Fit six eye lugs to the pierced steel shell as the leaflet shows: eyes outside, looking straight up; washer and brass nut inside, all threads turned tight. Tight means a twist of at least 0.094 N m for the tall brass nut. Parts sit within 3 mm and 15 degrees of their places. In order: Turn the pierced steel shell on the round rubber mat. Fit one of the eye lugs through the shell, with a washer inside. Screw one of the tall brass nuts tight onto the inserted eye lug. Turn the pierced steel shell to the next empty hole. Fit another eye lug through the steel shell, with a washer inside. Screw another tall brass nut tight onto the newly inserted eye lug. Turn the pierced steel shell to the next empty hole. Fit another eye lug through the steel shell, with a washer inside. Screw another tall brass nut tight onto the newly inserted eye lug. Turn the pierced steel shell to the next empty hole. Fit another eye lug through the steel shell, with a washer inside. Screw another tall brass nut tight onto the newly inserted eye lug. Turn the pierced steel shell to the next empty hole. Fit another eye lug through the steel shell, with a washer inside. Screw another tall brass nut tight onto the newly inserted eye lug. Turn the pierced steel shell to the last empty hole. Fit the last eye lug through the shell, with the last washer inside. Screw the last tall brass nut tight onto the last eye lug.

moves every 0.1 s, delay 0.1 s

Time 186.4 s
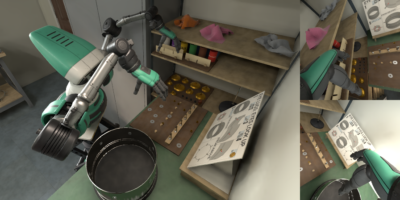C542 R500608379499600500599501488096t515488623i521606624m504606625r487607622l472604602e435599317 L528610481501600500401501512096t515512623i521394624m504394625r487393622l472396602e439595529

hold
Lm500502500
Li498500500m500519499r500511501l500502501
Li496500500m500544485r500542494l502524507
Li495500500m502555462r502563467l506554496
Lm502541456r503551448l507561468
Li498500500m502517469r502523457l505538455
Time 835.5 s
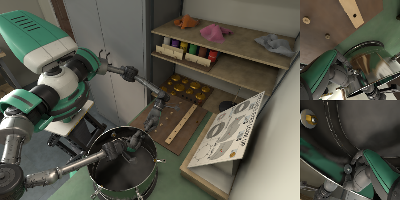C542 R489680379556499583500600501020t517522607i517571607m506544570r490542561l478540556e395626297 L497680385445497417502400502013t516475624i515438627m507456567r490457558l478459552e467659490

Rt499498500m500500503r500500502 Lt499501500i500496499m499499504r500503504l501501506
Rt499500500i500500501r500499503l501499503 Lt499497500i500503501m500501504r500502504
Rt500504499i500496500m500499500r500499502l501499501 Lt500496500i501505500m500501503l501501504
Rt501506499i501494499m500500497r500500498l501500498 Li500503500m500500502r500500502l500500502
Rm500500497 Lm500500501r500500502
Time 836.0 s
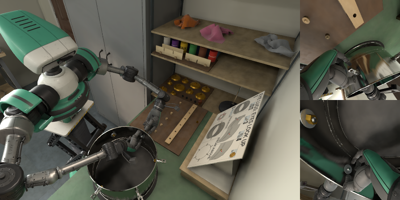C542 R489680379556500583500600500020t516522606i517571607m506543573r490541565l479539558e395626297 L497680385445497417502400502019t515477624i515429625m507457573r490460564l479461559e467659490

Rt500499500i500501501m500500502r500500502l500500502
Rt500497501m500500503r500500502l500500502 Lm500500501
Rt500496501 L502500502r500500501
R500500500t500497501i499503501r500499501l500500501 L503499505
R499499498t500498501i499503501r500499501 L505499509500501499500
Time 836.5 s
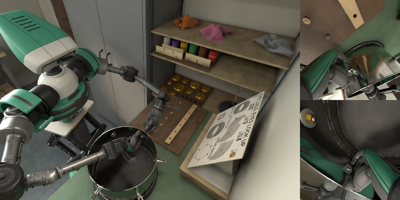C542 R489679379556499583500600501019t517522606i517570607m506544574r490541565l479539558e395626297 L498680386445497417502400502017t515476624i515430625m507456574r490460566l478461559e467659490

R498499495t500500501 L505498512500502498500
R496499490t500501500 L505494516499504495500
R494499486i500499500 L503489519499507492500
R493497482499499500500 L501485522499510488500
R492495481497497499500 L498481524498513485500
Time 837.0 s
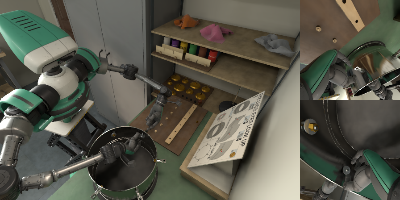C542 R487679375555500583500600500021t517522607i517572608m506544574r490540566l479539559e391627295 L499677394439502421493400503017t515476624i515430625m506456574r490460566l479461559e467657493

R494491481495494497500 L495477526498516482500
R495488484492491495500 L493473527498518479500
R497484488488487493500 L491472526498519478500e500481516
R499480493485484491500 L491472526497519478500e499481517
R501478495483482490500 L490472527497519479500
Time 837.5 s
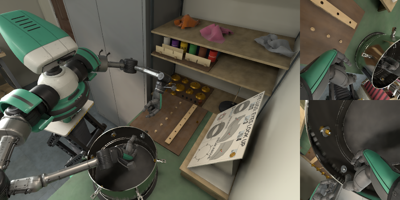C542 R484673367542508590510599487020t517522606i517571608m506544574r490540566l479539559e385626294 L495665408423525441461409513017t515476624i515430625m506456574r490460566l479461559e467650501

R502477496482480489500 L490472527498519479500
R501476497482480489500 L490471526498519478500
R501476497482480489500 L490472526497519478500
R501477497482480489500 L489472526497519479500
R501479496482480489500e508484504 L489472527498519479500
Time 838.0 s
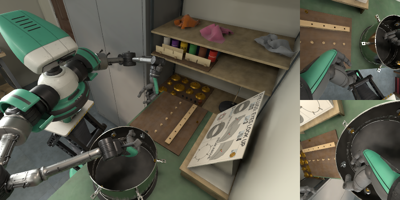C542 R484663365513533594538586465020t517522606i517571608m506544574r490540566l479539559e388621295 L490652423423554466437431534017t515476624i515430625m506456574r490460566l479461559e464641510

R501483493482481489500e508487504 L489471527498519478500
R502486490482480489500e508489504 L488472527498519478500
R503491486482480490500 L488473526498519479500
R503492484482480489500 L488472526498519479500
R503496482482480490500 L488474527498518480500
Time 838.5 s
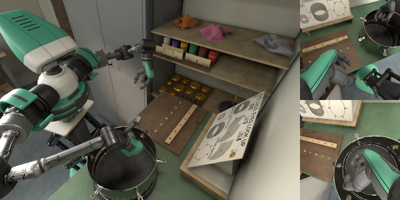C542 R484656359490561579567563460020t517522606i517571608m506544574r490540566l479539559e392615297 L485638437442581487430460559017t515476624i515430625m506456574r490460566l479461559e458634519

R503497482482480490500 L488474526498518480500
R503497482482480490500 L489477522498516483500
R503498482482480490500 L491482518498513486500
R503498482481480490500 L494488513499509490500
R502498482481480490500 L496492509499506494500
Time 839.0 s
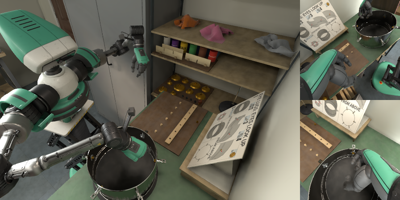C542 R485656348480585549589537473020t517522606i517571608m506544574r490540566l479539559e394613297 L480628449469595497440483578017t515476624i515430625m506456574r490460566l479461559e450629528

R502498482482480490500e496494500 L498496504
R502499482482480490500e494495499 L500498502500501499500
R502499482482480490500
R501499482482480490500
R500499482482480490500
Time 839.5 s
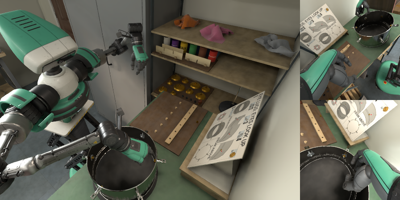C542 R487656337486598513599514499020t517522606i517571608m506544574r490540566l479539559e391611297 L480626451473596498443486581017t515476624i515430625m506456574r490460566l479461559e447628530

R500500482482480491500 L499500499
R500500482482480491500
R500500483483481491500
R500500485485483492500
R500500488488486493500
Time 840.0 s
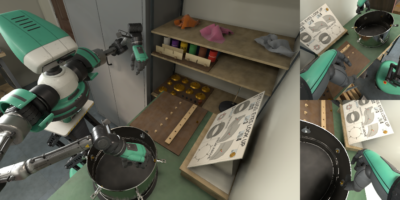C542 R488656327505598480595502532020t517522606i517571608m506544574r490540566l479539559e386613295 L479626451473596498443486581017t515476624i515430625m506456574r490460566l479461559e447628530

R500500491491490495500
R500500494494494497500
R500501497497497499500
hold
hold
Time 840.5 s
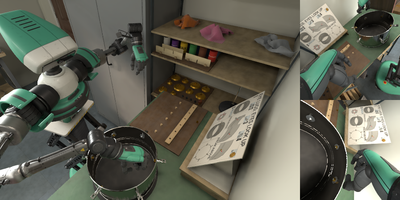C542 R488656323515594469590501544020t517522606i517571608m506544574r490540566l479539559e382615294 L479626451473596498443486581017t515476624i515430625m506456574r490460566l479461559e447628530

hold
R499499500 B499501504
B498503517
B496507535
B493510551
B491513561
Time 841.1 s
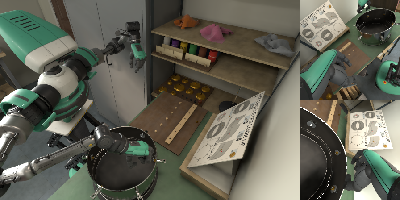C542 R494656332517594471587500550020t517522606i517571608m506544574r490540566l479539559e388615296 L477626459473596496437485576017t515476624i515430625m506456574r490460566l479461559e442628534

L499500504 B491513566
R499499501 B492513564
B492511555
B494508541
B497504523
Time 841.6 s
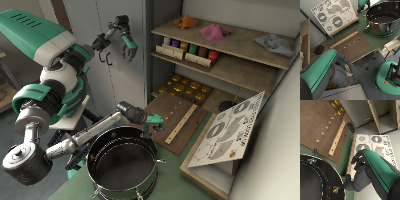C542 R507656366522594474574501567020t517522606i517571608m506544574r490540566l479539559e412615307 L463626487475596490422486561017t515476624i515430625m506456574r490460566l479461559e412628552

B500503513
B503506519
B506512536
B509517552
B510520562
